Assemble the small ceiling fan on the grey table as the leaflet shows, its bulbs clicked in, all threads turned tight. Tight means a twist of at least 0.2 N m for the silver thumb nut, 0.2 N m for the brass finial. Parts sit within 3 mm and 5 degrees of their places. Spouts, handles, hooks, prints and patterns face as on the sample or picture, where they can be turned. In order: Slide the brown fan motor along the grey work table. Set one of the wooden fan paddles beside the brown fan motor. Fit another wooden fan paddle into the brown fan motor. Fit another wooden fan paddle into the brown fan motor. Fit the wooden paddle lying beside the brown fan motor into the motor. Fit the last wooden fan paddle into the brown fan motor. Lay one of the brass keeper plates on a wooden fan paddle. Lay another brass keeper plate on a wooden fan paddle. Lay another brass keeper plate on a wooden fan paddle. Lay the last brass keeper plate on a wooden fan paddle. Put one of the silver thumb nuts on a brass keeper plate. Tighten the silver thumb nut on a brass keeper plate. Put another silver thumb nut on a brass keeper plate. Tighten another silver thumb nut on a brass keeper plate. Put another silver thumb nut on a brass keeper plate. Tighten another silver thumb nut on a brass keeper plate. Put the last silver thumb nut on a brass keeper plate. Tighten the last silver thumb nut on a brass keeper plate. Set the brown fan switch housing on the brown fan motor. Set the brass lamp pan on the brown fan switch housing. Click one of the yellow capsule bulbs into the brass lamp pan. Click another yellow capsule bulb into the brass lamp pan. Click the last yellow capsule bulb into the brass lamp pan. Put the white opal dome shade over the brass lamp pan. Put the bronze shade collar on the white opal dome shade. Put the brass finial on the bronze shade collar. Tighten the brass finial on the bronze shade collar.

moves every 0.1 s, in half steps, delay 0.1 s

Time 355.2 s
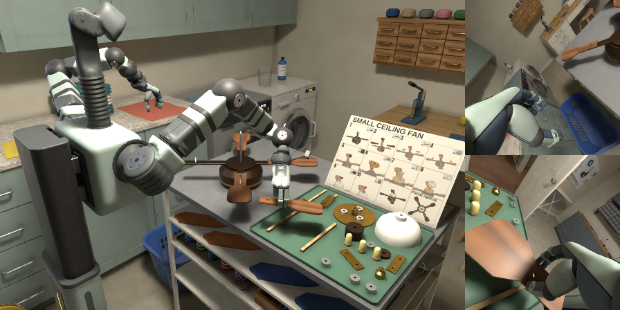C524 R537648490501600500488500401033t512516604i520561605m505561605r492536547e497561486 L416606606500600500441500419048t513491604i517430606m504430605r490429603e337562576

R464488534501462498500
R464490534500460500500
R464488534500460500500
R464488534500460500500
R464488534501462498500
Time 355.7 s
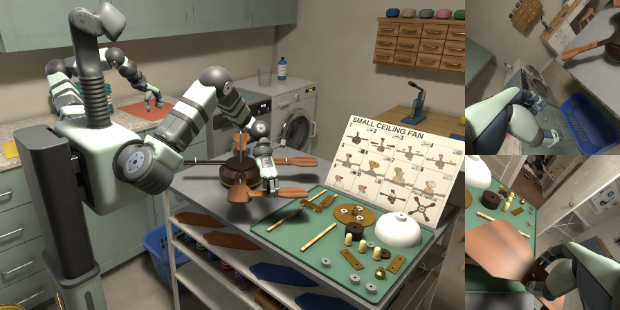C524 R528645499502600501524500403033t512516604i520561605m505561605r492536547e488553487 L416606606500600500441500419048t513491604i517430606m504430605r490429603e337562576

R464488534501462498500
R464488534500460500500
R464490534500460500500t504523494
R464490534501460498500
R464488534501460498500
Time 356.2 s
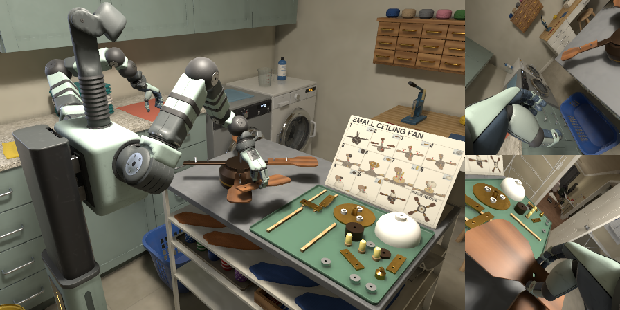C524 R519642509503600502557500418033t512516604i520561605m505561605r492536547e479548489 L415606606500600500441500419048t513491604i517430606m504430605r490429603e337562576

R465488532502462501500
R464488534502462501500
R464488534501460498500
R464488534501460498500
R464488534502460501500
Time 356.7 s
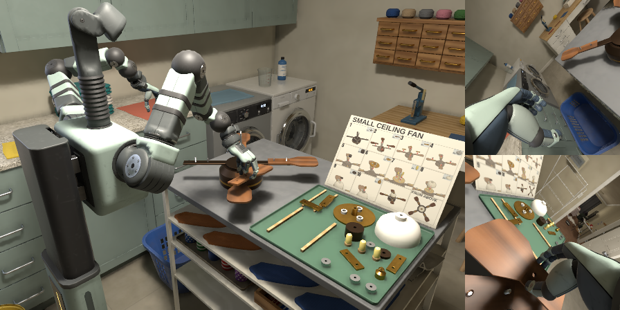C524 R509640518503600503582500443033t513516604i520561605m505561605r492536547e470543489 L415606606500600500441500419048t513491604i517430606m504430605r490429603e337562576

R464488534502460501500
R465488532501460498500
R465488532501460498500
R465488532502462501500e499494490
R464488534502462501500e506496490
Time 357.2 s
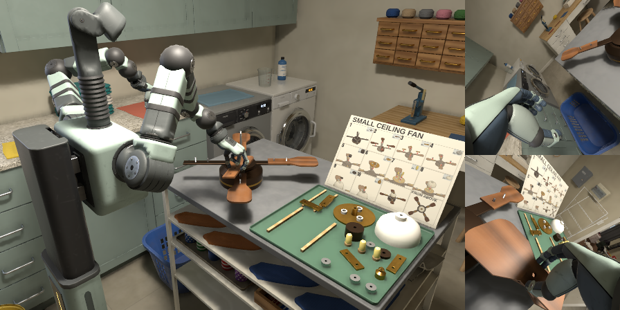C524 R500637528501600504597500477033t513516604i520561605m505561605r492536547e463539487 L415606606500600500441500419048t513491604i517430606m504430605r490429603e337562576

R466488535502460501500
R466488535501460498500
R464488534501460498500
R463488533503460499500t502523494
R464488534502460501500
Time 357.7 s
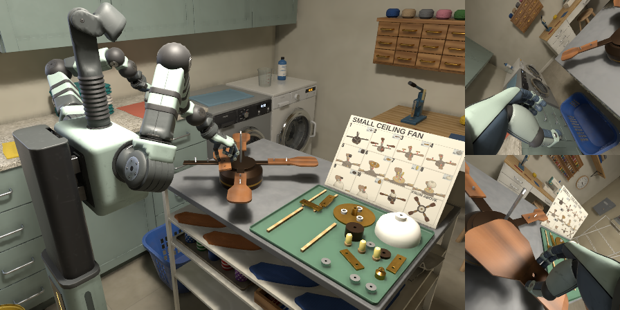C524 R490634538500600505599500513033t513516604i520561605m505561605r492536547e462538485 L415606606500600500441500419048t513491604i517430606m504430605r490429603e338562576

R467488534502462501500
R467488534502460501500
R465488532502460501500
R464488534502460501500
R464486534502460501500
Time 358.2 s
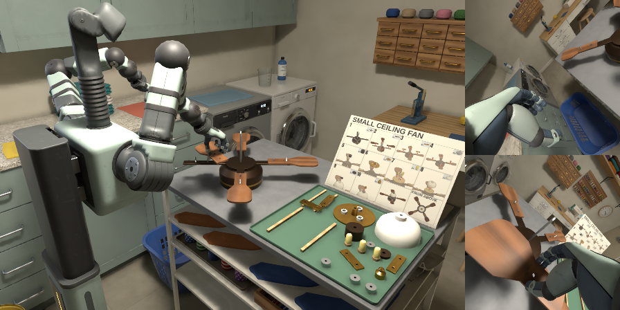C524 R481631547497600505588500547033t513516604i520561605m505561605r492536547e461536482 L416606606500600500441500419048t513491604i517430606m504430605r490429603e338562576

R464486534500460500500
R467488534500462500500
R467490534502462501500
R465488532502460501500
R464488534502460501500
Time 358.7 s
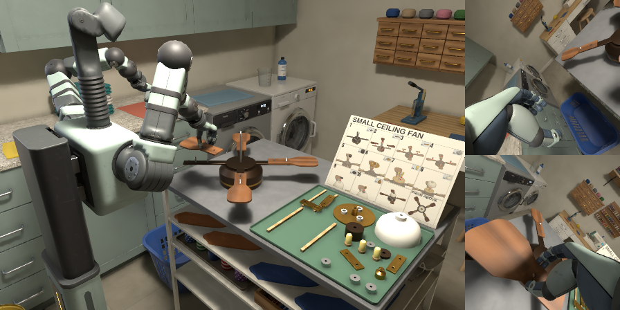C524 R472628557495600504566500576033t512516604i520561605m505561605r492536547e463536481 L415606606500600500441500419048t513491604i517430606m504430605r490429603e338562576

R464486534502460501500
R465488532502460501500
R467488534502460501500
R468492532502462501500
R471500527502462501500
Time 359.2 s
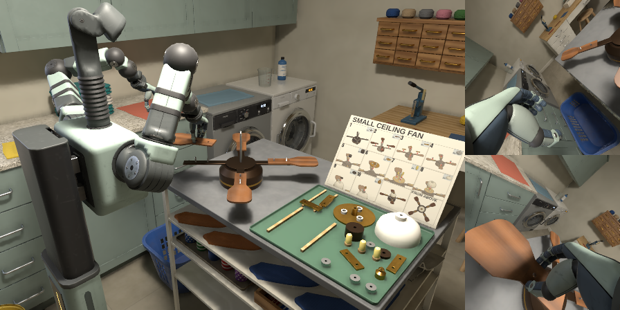C524 R462625567493600503534500594033t512516604i520561605m505561605r492536547e466538483 L415606606500600500441500419048t513491604i517430606m504430605r490429603e338562576

R477510521500460500500
R487522513500462500500
R494528506502468501500
R498518499502482501500
hold
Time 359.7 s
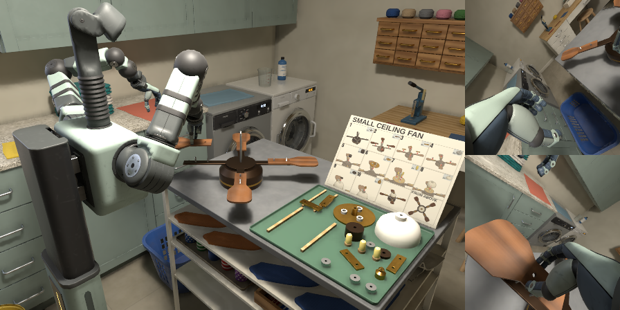C524 R458630571492600501503500600033t512516604i520561605m505561605r492536547e472543487 L416606606500600500441500419048t513491604i517430606m504430605r490429603e338562576

hold
hold
hold
R501500498
R503512499494500501500
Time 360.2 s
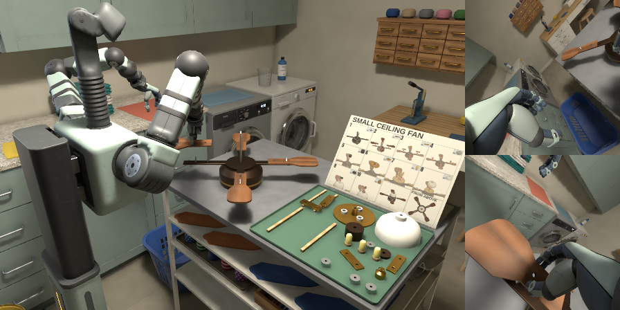C524 R458630571492600501502500600033t512516604i520561605m505561605r492536547e473543487 L415606606500600500441500419048t513491604i517430606m504430605r490429603e337562576

R504532505487500501500
R505550510482500503500
R505562515478500505500
R504558509481500504500
R502542504490500501500
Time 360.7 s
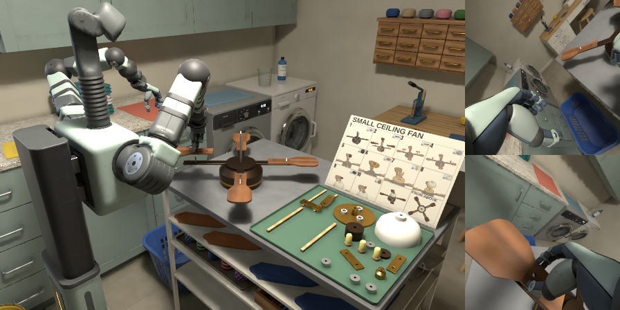C524 R459642574489598486502514599033t512516604i520561605m505561605r492536547e473550495 L415606606500600500441500419048t513491604i517430606m504430605r490429603e337562576

R501522498497500501500
R500506496500500500500
Rt502521495i499490498m500490497
R499498497
hold
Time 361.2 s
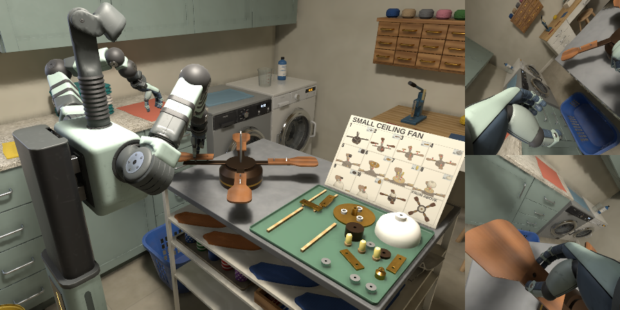C524 R459646574489598483501517599033t512515604i520560605m506560605r492536547e473554499 L415606606500600500441500419048t513491604i517430606m504430605r490429603e337562576

R499502497
R499506497
R502508497
R502510497
R502508497
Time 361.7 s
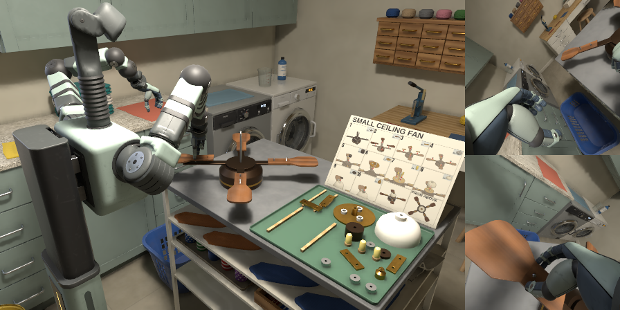C524 R459648574489598483501517599033t512515605i520560605m506560605r492536547e473554499 L415606606500600500441500419048t513491604i517430606m504430605r490429603e337562576

R499504497
hold
hold
Rt503523494i499492498
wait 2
R500496496
hold
